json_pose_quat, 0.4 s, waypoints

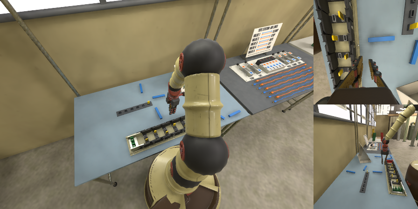R 397 -256 926, -1 -1 -100, 97 -24 -1, 20. Base. Camera 35 145 1732, 48 -35 -81, -59 -81 0
{"arm": {"position": [0.397, -0.256, 0.926], "rotation": [0.000, -0.789, -0.615, 0.006], "gripper": 0.020}, "base": [0.000, 0.000, 0.000]}

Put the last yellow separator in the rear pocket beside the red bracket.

{"arm": {"position": [0.546, -0.209, 0.925], "rotation": [-0.001, -0.789, -0.615, -0.001]}}
